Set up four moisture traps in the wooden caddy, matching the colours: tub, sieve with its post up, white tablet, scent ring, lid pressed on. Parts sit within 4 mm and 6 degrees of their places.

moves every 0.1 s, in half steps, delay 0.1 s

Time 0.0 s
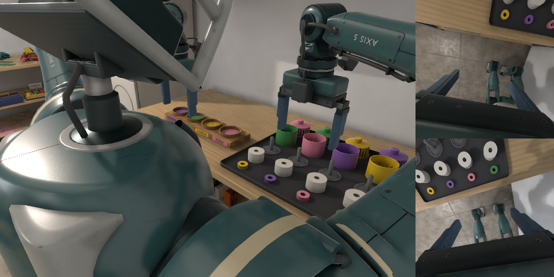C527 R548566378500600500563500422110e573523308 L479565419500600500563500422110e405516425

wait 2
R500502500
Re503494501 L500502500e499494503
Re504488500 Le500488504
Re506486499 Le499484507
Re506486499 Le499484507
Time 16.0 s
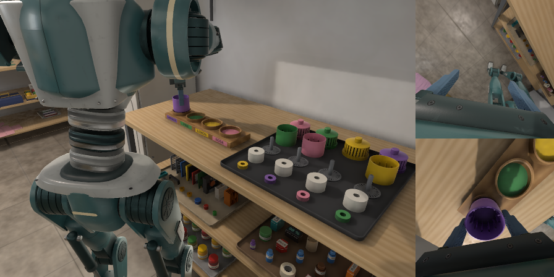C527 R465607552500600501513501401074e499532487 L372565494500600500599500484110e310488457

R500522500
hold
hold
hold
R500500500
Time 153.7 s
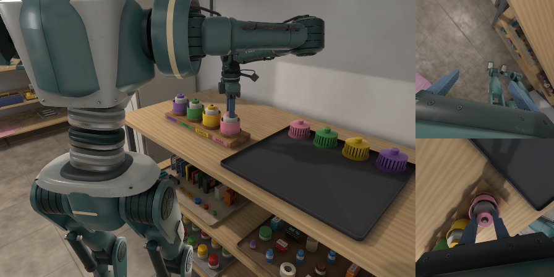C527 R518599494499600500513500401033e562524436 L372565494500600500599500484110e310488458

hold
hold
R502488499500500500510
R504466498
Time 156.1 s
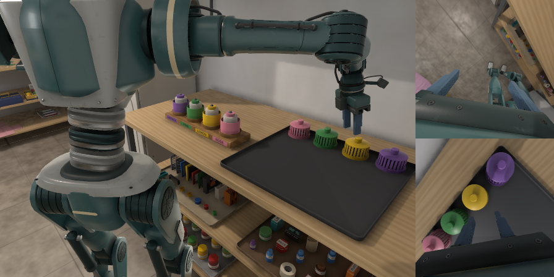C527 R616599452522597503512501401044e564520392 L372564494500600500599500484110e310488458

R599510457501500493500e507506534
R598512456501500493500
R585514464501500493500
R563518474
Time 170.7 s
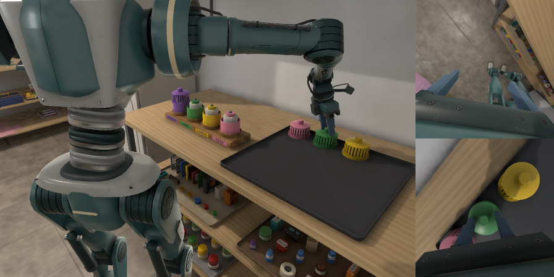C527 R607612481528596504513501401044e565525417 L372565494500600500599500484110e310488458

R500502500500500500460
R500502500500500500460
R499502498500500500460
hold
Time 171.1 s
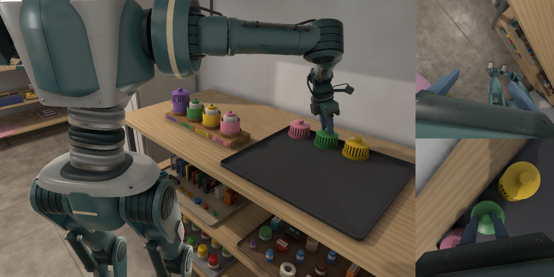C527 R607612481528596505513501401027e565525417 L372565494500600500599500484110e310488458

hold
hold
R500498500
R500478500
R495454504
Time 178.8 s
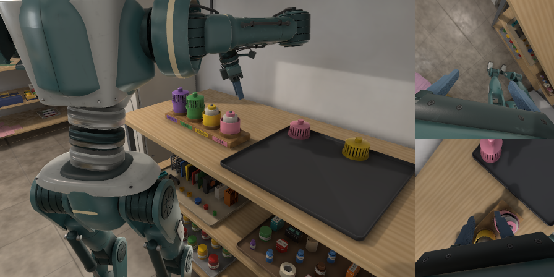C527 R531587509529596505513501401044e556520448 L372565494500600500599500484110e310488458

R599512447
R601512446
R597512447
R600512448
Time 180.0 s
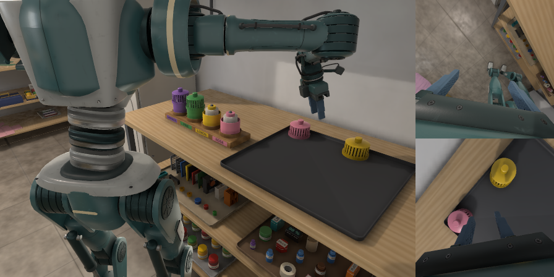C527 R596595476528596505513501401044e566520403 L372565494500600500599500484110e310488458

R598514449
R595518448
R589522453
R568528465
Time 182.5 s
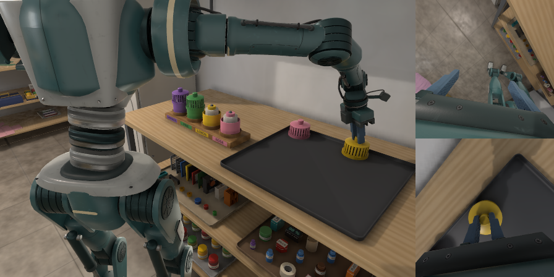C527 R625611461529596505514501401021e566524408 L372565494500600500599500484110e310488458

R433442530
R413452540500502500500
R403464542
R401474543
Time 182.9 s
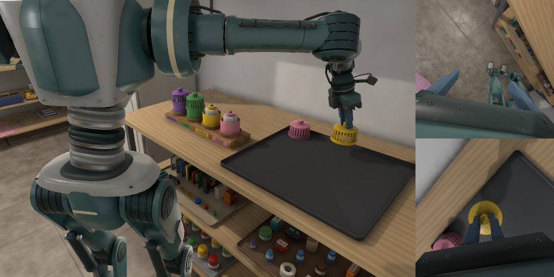C527 R612599467529596505513501401021e565520401 L372565494500600500599500484110e310488458

R398476546
R398478546
R398480546
R398478546
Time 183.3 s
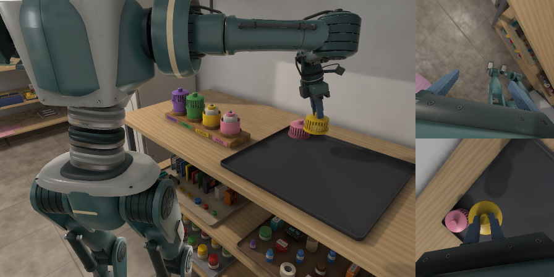C527 R590594476529596504513501401021e565520402 L372565494500600500599500484110e310488458

R400478545
R398478546
R398478546e500502559
R398478546e499498566
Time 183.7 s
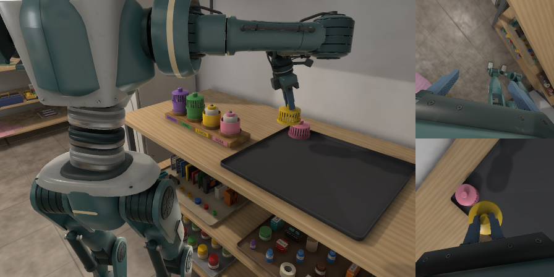C527 R568589485529596504513501401021e566522410 L372565494500600500599500484110e310488458

R400478545
R398478546
R398478546
R398478546
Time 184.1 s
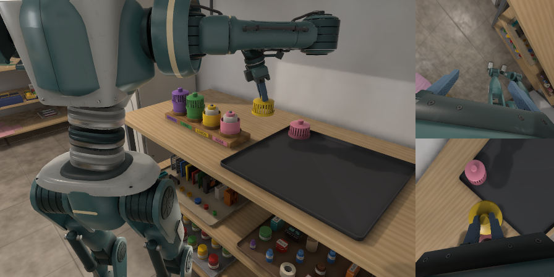C527 R546584495528596504513501401021e564522426 L372565494500600500599500484110e310488458

R397476544
R399478543e463494589
R399480543
R398482546
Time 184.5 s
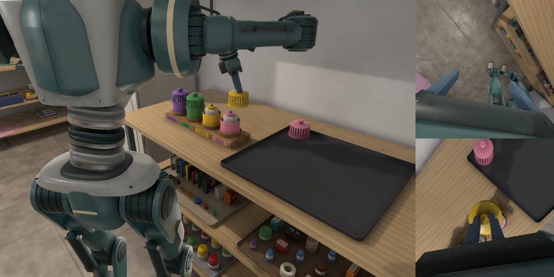C527 R524579504528596504513500401021e558522445 L372565494500600500599500484110e310488458

R405490543
R425504534
R452516520502500499500
R476514511
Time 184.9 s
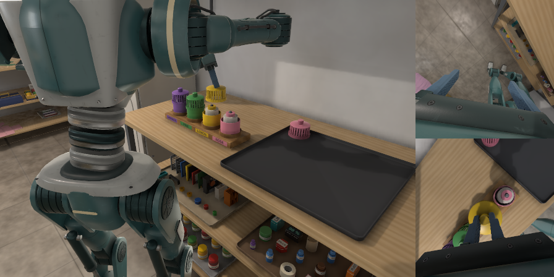C527 R504577513528596504513500401021e546522462 L372565494500600500599500484110e310488458

R493506503
hold
hold
R502516499
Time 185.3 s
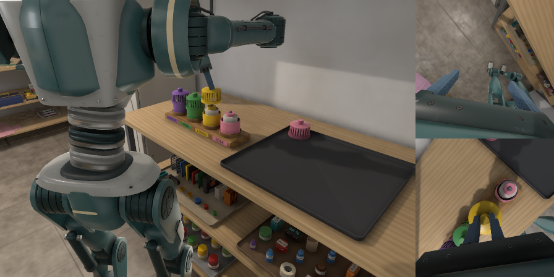C527 R501579514529596505513501401021e544523464 L372565494500600500599500484110e310488458

R501534497
R502544499
R500546500
R500538500
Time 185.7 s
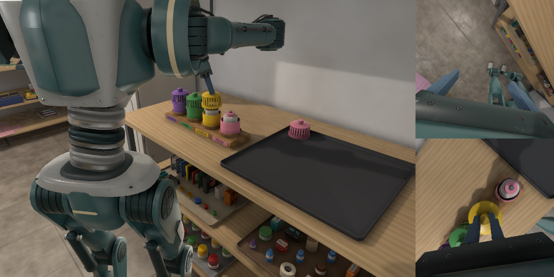C527 R501585514529596504513501401021e544526464 L372565494500600500599500484110e310488458

R500530500
R500524500
R499522498
R499522498
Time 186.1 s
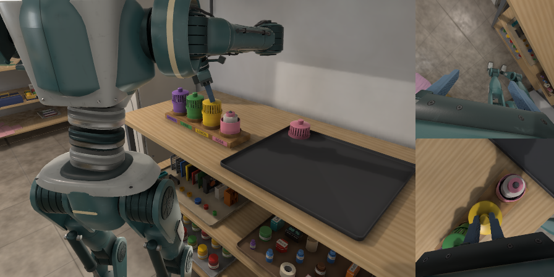C527 R501592514528596505513501401021e544529464 L372565494500600500599500484110e310488458

R500526500498498501500
R502528499
hold
R501526497
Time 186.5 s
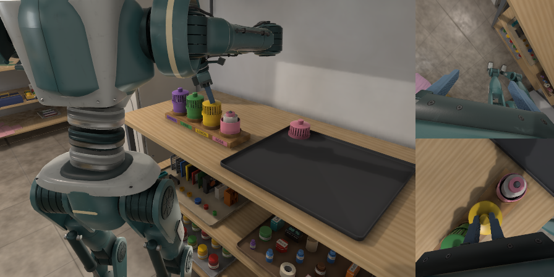C527 R501593514529596505513501401021e543530465 L372565493500600500599500484110e310488458

hold
R501524497
R501516497
R501506497
R501500497
R499494498
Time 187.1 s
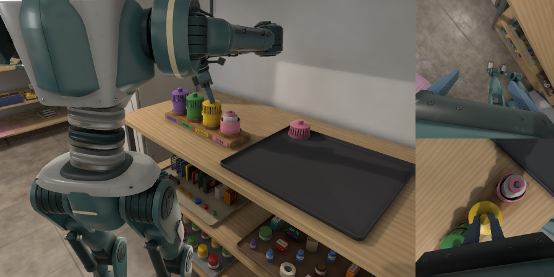C527 R501593514529596505513501401021e543530464 L372565494500600500599500484110e310488458

R499492498
hold
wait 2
R500502500
R500506500
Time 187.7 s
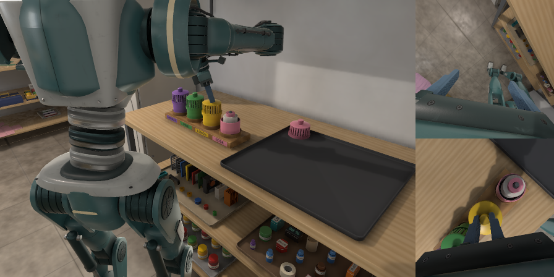C527 R501592513528596504514500401021e544529464 L372564494500600500599500484110e310488458

hold
R500500500500500500510
hold
hold
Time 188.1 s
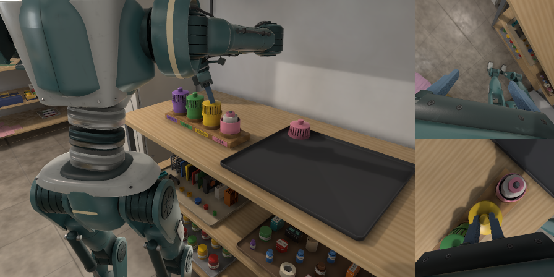C527 R501593513528596504513500401025e543529464 L372564494500600500599500484110e310488458

hold
R500498500500500500509
R500478500
R506458499
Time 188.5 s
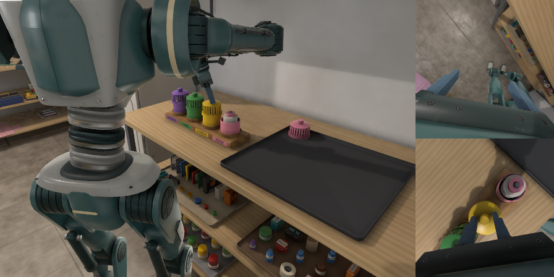C527 R501593514528596504513500401039e544529464 L372565494500600500599500484110e310488458

R541458493
R580472488500502500504
R603494484
R608512482
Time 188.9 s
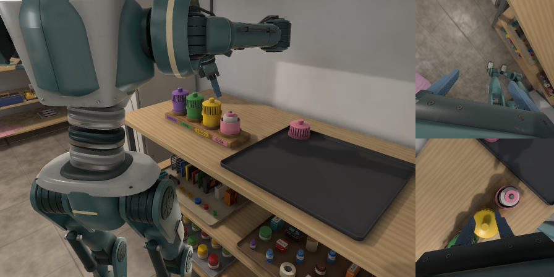C527 R510585512528596504513500401044e549525459 L372565494500600500599500484110e310488458

R610522481
R613526482
R611526483
R613526482e523496444
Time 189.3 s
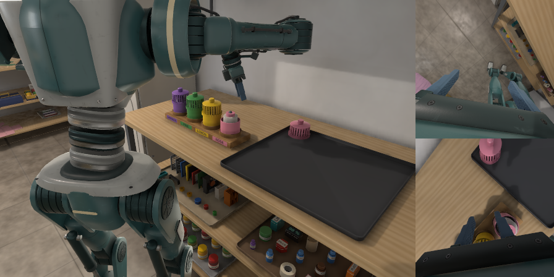C527 R533588509528596504513500401044e558525444 L372565494500600500599500484110e310488458

R611524483e518492452
R611524483
R611524483
R610526481
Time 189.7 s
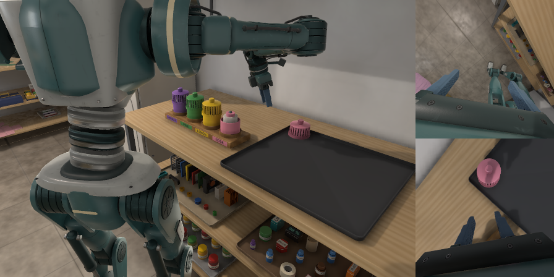C527 R557594506528596504513500401044e562525433 L372565494500600500599500484110e310488458

R608528482
R603528484
R582528487
R555524491
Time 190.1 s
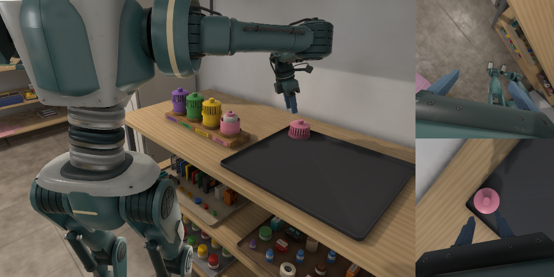C527 R581600502528596504513500401044e564526428 L372564494500600500599500484110e310488458

R527514497
hold
hold
hold
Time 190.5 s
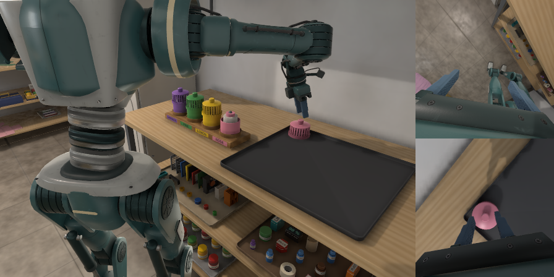C527 R589603501529596504513501401044e564527428 L372565494500600500599500484110e310488458

hold
hold
R498518501
R498536501
R500546500
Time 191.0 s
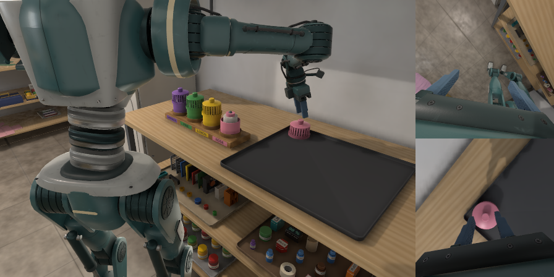C527 R588604501529596504513501401044e563527428 L372565494500600500599500484110e310488458

R500540500
R500524500
hold
hold
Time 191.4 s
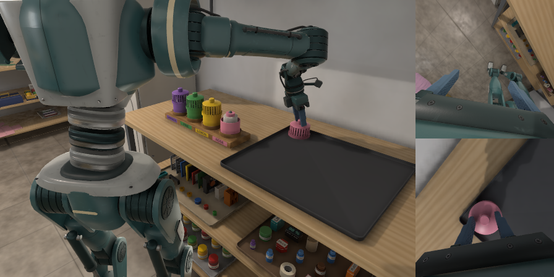C527 R588612502529596504513501401043e562530430 L372565494500600500599500484110e310488458

R500502500500500500460
R500502500500500500460
R499502498500500500460
R501502497498500501467
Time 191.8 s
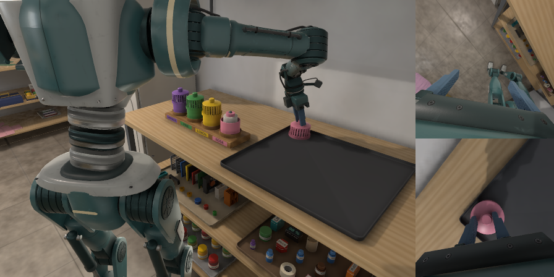C527 R588612502529596505513501401029e562530430 L372565494500600500599500484110e310488458

hold
hold
R500500500
R496482500
R485460500
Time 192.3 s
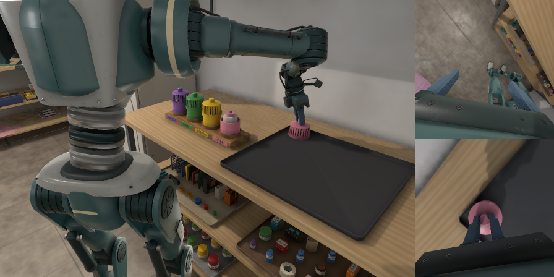C527 R588612501528596504513501401021e563530430 L372565494500600500599500484110e310488458

R457444497
R430438495
R409442493
R402450492
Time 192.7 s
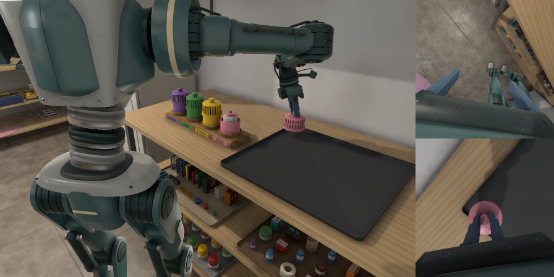C527 R579602501528596504513501401021e564526426 L372565494500600500599500484110e310488458

R400454492e502484499
R400456492e500484509
R400456492
R397456491
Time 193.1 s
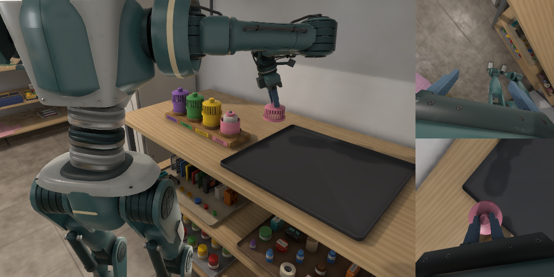C527 R558591498529596504513501401021e564523425 L372565494500600500599500484110e310488458

R396456492
R397458491
R398462493
R403468493500500500500
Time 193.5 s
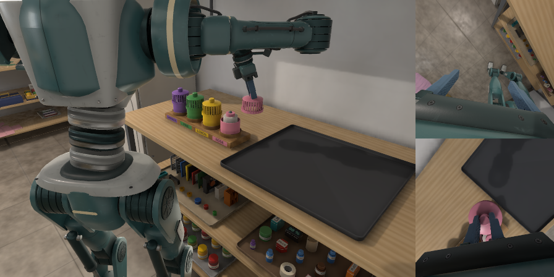C527 R536582496529596504513500401021e563522432 L372565494500600500599500484110e310488458

R422488493
R446504496
R474510496
R491504500
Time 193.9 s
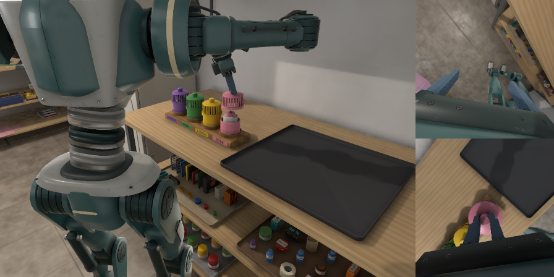C527 R519578494529596504513500401021e559522441 L372565494500600500599500484110e310488458

hold
hold
R501518502
R501534502
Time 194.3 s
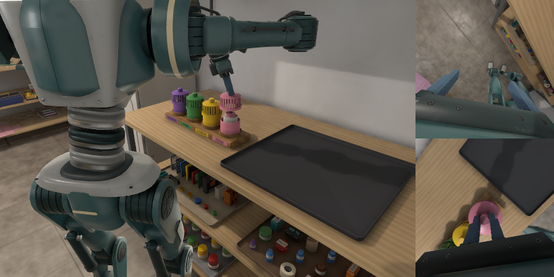C527 R518579494528596504513500401021e559523442 L372565494500600500599500484110e310488458

R500546500
R500546500502500499500e497510503
R500538500
R500526500
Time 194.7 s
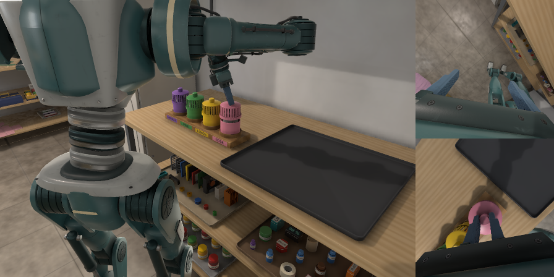C527 R518589494529596504513501401021e559525443 L372565494500600500599500484110e310488458

R500522500
R500522500
R500522500
R502526499
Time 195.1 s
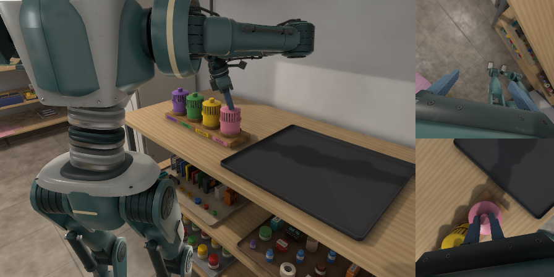C527 R518593495529596505513501401021e558527443 L372564494500600500599500484110e310488458

R502526499
hold
hold
R501516497
R501508497
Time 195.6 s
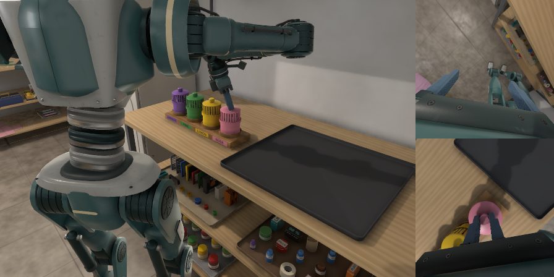C527 R518593495530595505513501401021e558527443 L372565493500600500599500484110e310488458

R501500497
R501496497
R499494498
hold
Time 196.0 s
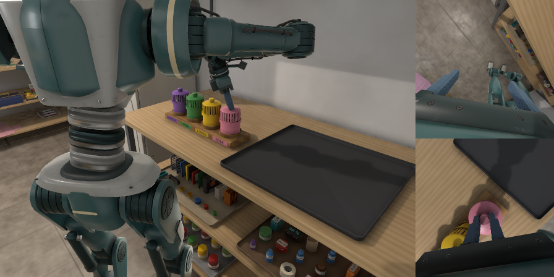C527 R518593494529596505513501401021e558527443 L372565494500600500599500484110e310488458

hold
hold
R500502500
R500506500
hold
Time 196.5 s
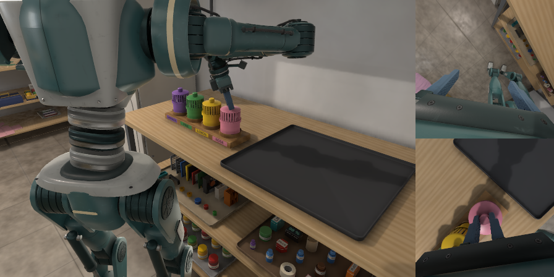C527 R518593494529596504513501401021e558527443 L372564494500600500599500484110e310488458

R500502500500500500510
hold
hold
hold
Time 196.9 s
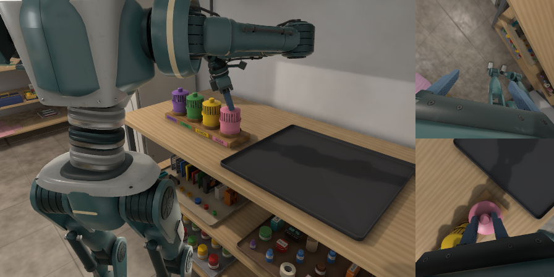C527 R518593495529596505513501401030e558527443 L372565494500600500599500484110e310488458

R500498500500500500510
R500480500
R498456501
R489430500
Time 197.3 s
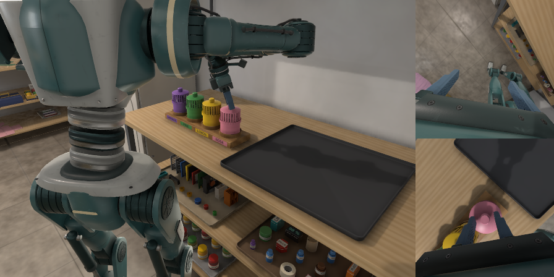C527 R518590494529596505513501401040e558527443 L372565494500600500599500484110e310488458

R476414500
R452416500
R428428500e473468556
R412444500e459450569 Le503496501
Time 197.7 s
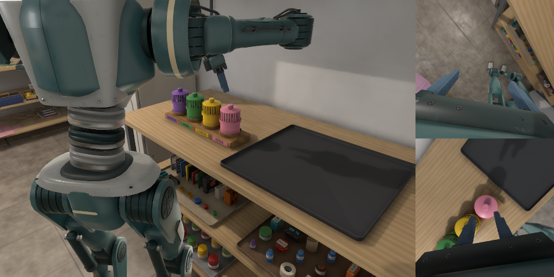C527 R511573494529596505513501401040e557521446 L372564494500600500599500484110e310488458

R410456501e453434567
R426468501e456438553
R447478500e465456535
R473488499e481476517
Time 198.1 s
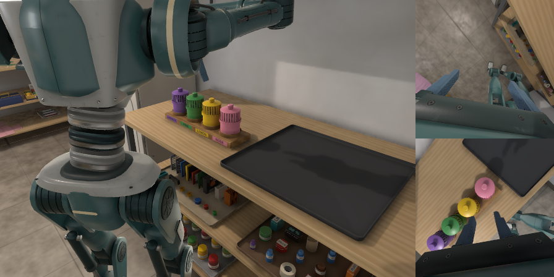C527 R494564494529595505513501401040e548509460 L372565494500600500599500484110e310487458

hold
R500500500
hold
hold
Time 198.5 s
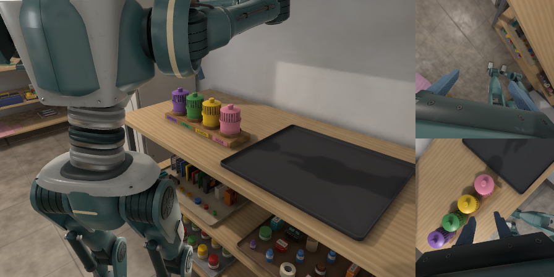C527 R492563494529596504513501401040e545506462 L372565494500600500599500484110e310487458

hold
hold
hold
hold
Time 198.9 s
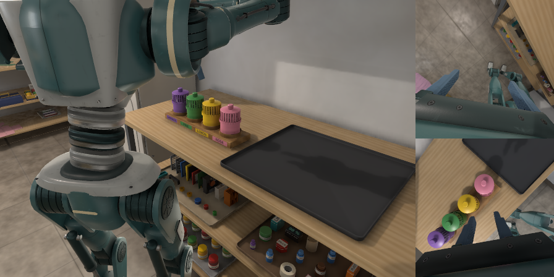C527 R492563494529596504513501401040e545506462 L372565494500600500599500484110e310487458

hold
